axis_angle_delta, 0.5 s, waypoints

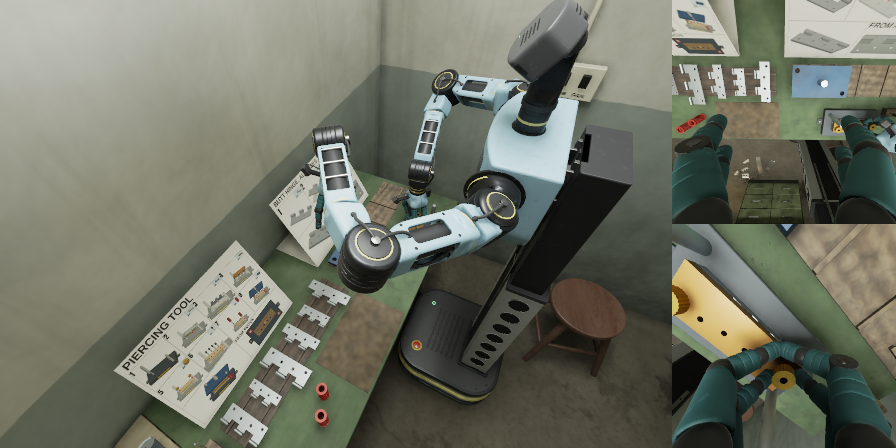R 301 -94 68, -1 0 -100, 72 -69 -1, 0, tips 19 -7 126, 19 2 124, -19 17 131, -19 -18 131. L 425 236 362, 0 0 -100, 0 -100 0, 112, tips 19 66 131, 19 -66 131, -19 -66 131, -19 66 131. Base. Camera 84 742 1002, 37 -54 -75, -87 -49 -8

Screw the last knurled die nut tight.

right position: 0.3 -2.2 0.1; rotation: -0.01 0.00 -1.00 74.9; gripper: 1.2; thumb: 0.0 -1.0 0.4; index: 0.0 1.2 0.5; middle: 0.0 -0.6 -0.3; ring: 0.0 0.7 -0.3
left position: 0.0 0.0 0.0; rotation: -0.75 -0.66 -0.06 0.2
base: -0.1 0.0 0.0
